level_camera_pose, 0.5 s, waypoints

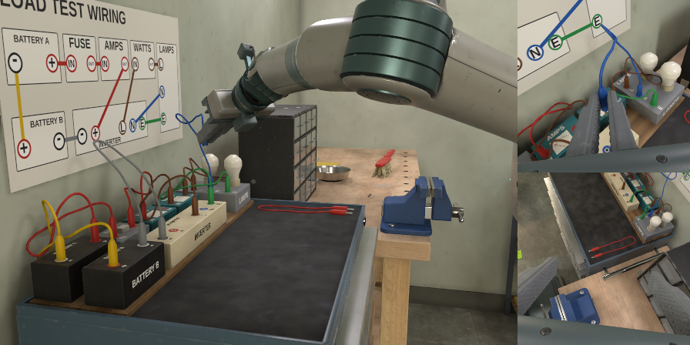R 348 -83 1368, -46 76 -45, -69 0 72, 128. L -110 136 1053, -52 49 70, 80 1 60, 11. Base. Camera 344, 0 20 98, 100 1 0
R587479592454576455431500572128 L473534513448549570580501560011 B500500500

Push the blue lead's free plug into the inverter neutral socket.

R587479592454577455431500572128 L472557509441535573578500563000
